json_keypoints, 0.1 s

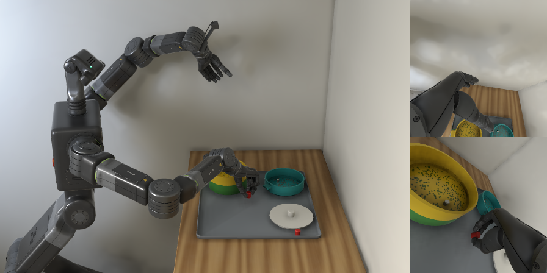R 592 -215 44, 15 -11 -98, 84 55 7, 12, tips 15 33 125, 23 59 125, 6 60 125, -10 41 61, -21 40 55. L 580 65 414, 66 -20 -73, 10 -93 34, 96, tips 15 12 123, 21 -106 124, 4 -106 125, -13 -107 122, -28 -104 102. Base. Camera 112 -1762 1055, 19 88 -43, 98 -22 -3
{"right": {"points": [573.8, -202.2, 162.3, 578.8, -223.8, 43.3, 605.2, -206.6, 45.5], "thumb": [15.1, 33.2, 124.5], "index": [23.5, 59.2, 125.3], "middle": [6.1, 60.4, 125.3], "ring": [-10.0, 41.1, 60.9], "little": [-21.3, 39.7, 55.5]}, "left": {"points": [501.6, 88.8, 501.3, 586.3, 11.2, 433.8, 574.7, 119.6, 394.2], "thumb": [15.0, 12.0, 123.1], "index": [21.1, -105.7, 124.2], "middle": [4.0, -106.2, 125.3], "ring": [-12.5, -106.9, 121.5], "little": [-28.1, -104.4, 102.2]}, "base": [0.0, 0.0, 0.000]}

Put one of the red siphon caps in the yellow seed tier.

{"right": {"points": [572.1, -194.4, 206.9, 580.0, -213.6, 88.3, 597.7, -204.3, 89.7], "thumb": [15.8, 39.5, 122.6], "index": [22.9, 56.3, 124.4], "middle": [6.5, 58.7, 124.6], "ring": [-10.1, 41.3, 60.7], "little": [-20.4, 39.1, 56.1]}, "left": {"points": [501.0, 89.0, 501.5, 585.8, 11.3, 434.2, 574.3, 119.7, 394.5]}, "base": [-0.2, 0.1, 0.000]}
